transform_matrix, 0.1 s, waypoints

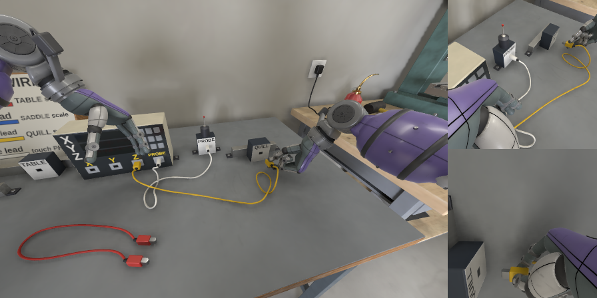R 621 -56 62, 12 94 -33, -14 -32 -94, 0, tips 22 53 120, 22 77 127, 6 40 64, -10 38 58. L 439 286 174, -49 -36 -79, -87 25 42, 96, tips 15 12 123, 21 -106 124, 4 -106 125, -13 -107 122. Base. Camera 205 16 380, 80 15 -58, 19 -98 0
right matrix: 0.982 -0.143 0.121 0.621 -0.161 -0.315 0.935 -0.056 -0.096 -0.938 -0.332 0.062; gripper: 0.000; thumb: 0.022 0.053 0.120; index: 0.022 0.077 0.127; middle: 0.006 0.040 0.064; ring: -0.010 0.038 0.058
left matrix: -0.048 -0.870 -0.490 0.439 -0.896 0.254 -0.364 0.286 0.441 0.422 -0.792 0.174; gripper: 0.096; thumb: 0.015 0.012 0.123; index: 0.021 -0.106 0.124; middle: 0.004 -0.106 0.125; ring: -0.013 -0.107 0.122
base: 0.000 0.000 0.000

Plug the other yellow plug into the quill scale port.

right matrix: 0.979 -0.150 0.135 0.629 -0.176 -0.307 0.935 -0.054 -0.099 -0.940 -0.327 0.056; thumb: 0.024 0.070 0.110; index: 0.021 0.057 0.124; middle: 0.005 0.040 0.064
left matrix: -0.052 -0.874 -0.483 0.439 -0.896 0.254 -0.363 0.286 0.440 0.414 -0.797 0.174
